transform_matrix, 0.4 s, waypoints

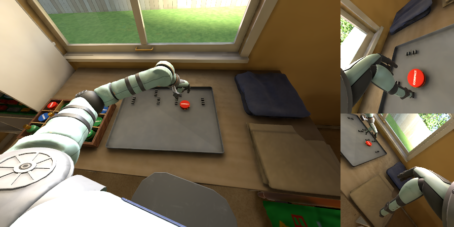R 298 -364 341, -1 0 -100, 92 38 -1, 81, tips 13 -10 103, 18 89 104, 3 90 105. L 563 120 92, -1 1 -100, -84 53 1, 47, tips 13 2 105, 13 -80 106, 5 -37 62. Camera 158 25 548, 51 22 -83, 32 -95 -6
right matrix: -0.385 0.923 -0.007 0.298 0.923 0.385 -0.002 -0.364 0.001 -0.007 -1.000 0.341; gripper: 0.081; thumb: 0.013 -0.010 0.103; index: 0.018 0.089 0.104; middle: 0.003 0.090 0.105
left matrix: -0.535 -0.845 -0.006 0.563 -0.845 0.535 0.006 0.120 -0.002 0.009 -1.000 0.092; gripper: 0.047; thumb: 0.013 0.002 0.105; index: 0.013 -0.080 0.106; middle: 0.005 -0.037 0.062

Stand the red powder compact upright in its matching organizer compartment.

right matrix: -0.386 0.923 -0.007 0.298 0.923 0.386 -0.001 -0.364 0.002 -0.007 -1.000 0.342
left matrix: -0.535 -0.845 -0.001 0.565 -0.845 0.535 0.002 0.104 -0.001 0.002 -1.000 0.057; thumb: 0.013 0.001 0.105
